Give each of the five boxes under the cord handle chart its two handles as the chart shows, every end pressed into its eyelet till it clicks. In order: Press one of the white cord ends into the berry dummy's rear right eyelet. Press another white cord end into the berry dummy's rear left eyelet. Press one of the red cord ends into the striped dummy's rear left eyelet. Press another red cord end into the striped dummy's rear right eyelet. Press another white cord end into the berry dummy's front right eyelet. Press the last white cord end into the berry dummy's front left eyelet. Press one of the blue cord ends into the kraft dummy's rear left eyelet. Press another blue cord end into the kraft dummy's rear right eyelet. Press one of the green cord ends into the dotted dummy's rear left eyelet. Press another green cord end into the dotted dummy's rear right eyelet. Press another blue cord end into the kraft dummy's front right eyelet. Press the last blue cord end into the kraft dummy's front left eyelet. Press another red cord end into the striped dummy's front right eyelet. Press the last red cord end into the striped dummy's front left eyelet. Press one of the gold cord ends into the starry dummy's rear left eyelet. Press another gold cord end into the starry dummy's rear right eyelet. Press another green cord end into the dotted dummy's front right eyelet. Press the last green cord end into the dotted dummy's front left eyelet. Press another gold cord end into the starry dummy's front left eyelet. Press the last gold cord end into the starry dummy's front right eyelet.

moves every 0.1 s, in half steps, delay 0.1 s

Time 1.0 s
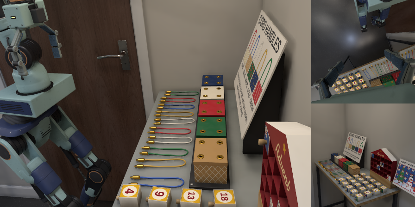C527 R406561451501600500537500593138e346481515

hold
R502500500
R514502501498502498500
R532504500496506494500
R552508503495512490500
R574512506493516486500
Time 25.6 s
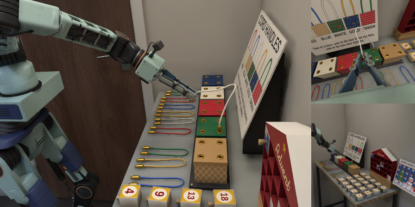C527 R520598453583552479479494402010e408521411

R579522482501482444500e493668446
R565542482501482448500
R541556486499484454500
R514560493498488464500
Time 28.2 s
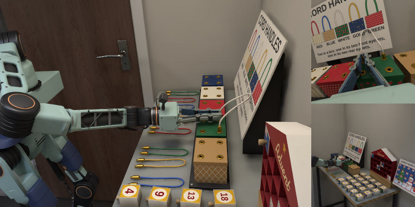C527 R534620450600505495495500400010e402579404

hold
hold
R502514498
R502506500
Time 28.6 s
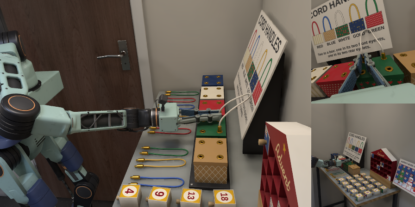C527 R534620450600505495495500400010e402579404

R500500500
R500498498
R500496498
hold
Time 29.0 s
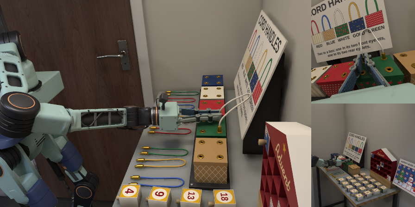C527 R534620450600507495495500400010e402577404

hold
R500500498e504494500
R500502498500500500510
hold
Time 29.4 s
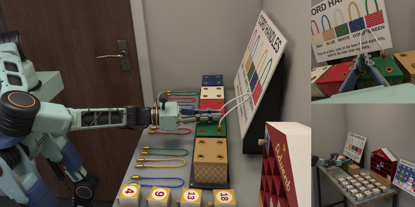C527 R534620450600507495495500400012e403576404

R500504500
hold
hold
hold
R482496501500502502500
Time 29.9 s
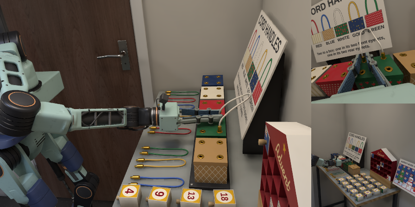C527 R534620449600507495495500400020e403576404

R462492502500502508500
R446486503501506522500
R440482505502512538500
R433484512501514548500
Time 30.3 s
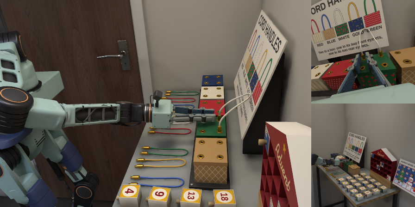C527 R525618450598519491491500400020e400564400

R429488516497514552500
R429494524497514554500
R432498536497514556500
R436504544499512556500
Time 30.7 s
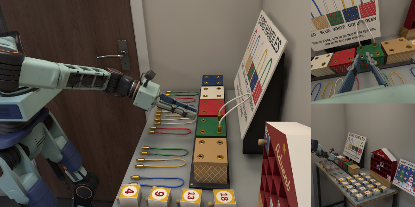C527 R510615454583553481482494402020e407536405

R441508549501508556500
R443510551505504556500
R445512553507502556500e532452544
R447516551511502553500e530480530
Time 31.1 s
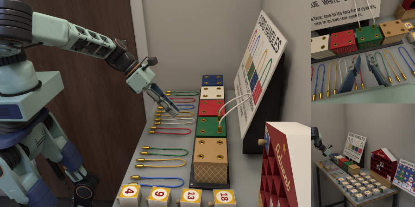C527 R498617464555581479480488403020e415520416

R449522551517500553500e527502521
R452528547519500553500e529520512
R456532542521500549500e532540508
R464532536518502543500e530546504
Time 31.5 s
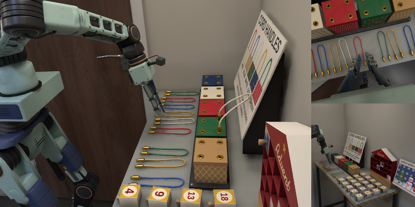C527 R487622474520597489483493402020e421524419

R471528528514502533500
R479522521511500523500
R487516515507500516500
R492510506503502510500
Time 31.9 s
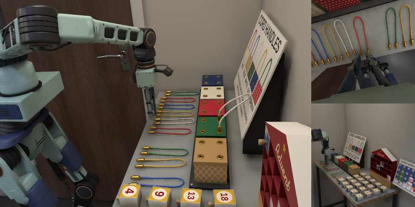C527 R481628480497600500484499401020e426531420

R498504502502502506500
R498502502
hold
hold
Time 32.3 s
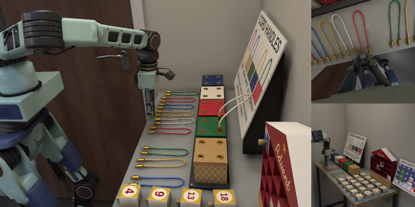C527 R480629480493600501483500402020e427532420

hold
R506510498
R514522497
R518532499500502500500
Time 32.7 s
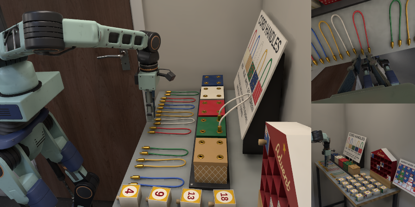C527 R482631480493600501483500402020e428533421

R518538499
R512538499500502500500
R504534500e508524502
R500524500e502522496
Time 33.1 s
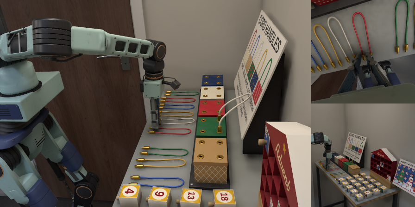C527 R484639480493600501481500402020e430538422

R500516500e500514496
Re500500500
R500502500
hold
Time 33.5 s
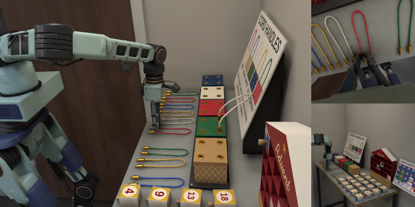C527 R484641480493600501481500402020e431539422

R500502500500500500490
R500502500500500500490
R500502500500500500490
R500500500500500500488
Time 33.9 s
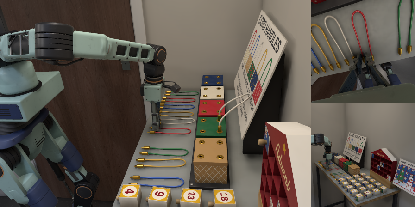C527 R484641480493600501481500402011e431539422

hold
hold
hold
hold
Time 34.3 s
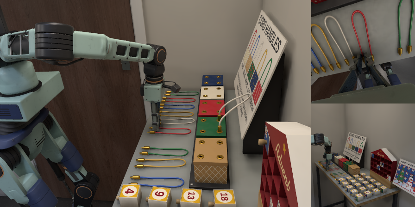C527 R484641480493600501481500402010e431539422

R502482502500500496500
R504462504499500490500
R508436506501500478500e467454480
R511416509502500464500e448440471
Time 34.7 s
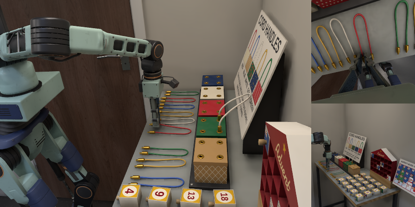C527 R485633481502600501481501402010e427534420

R515404517504500456500e440432473
R522404527503498452500e447436485
R532416544503496452500e468448500
R541432562501496450500e497466514
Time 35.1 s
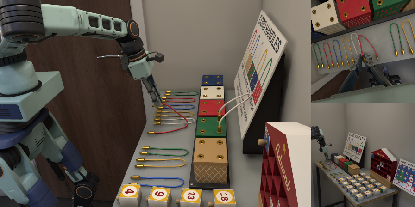C527 R490613486536593503484509402010e417520417

R550454575497496452500e532488532
R555472583495498452500e559510545
R567482580495500452500e575528560
R576488572491500450500e582542566
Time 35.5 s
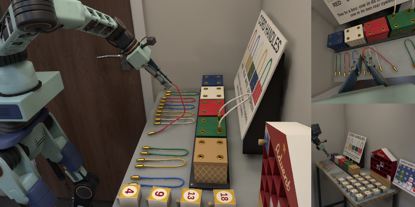C527 R502606503567574501490510401010e428521426

R587492553489504453500
R598498537487506451500
R603502518485510453500
R604506504485512453500
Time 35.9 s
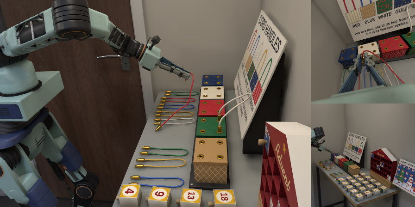C527 R523604512588546492488505401010e443532442

R606510498485512455500
R602514496487512455500
R578528496490510462500
R552540495490508470500
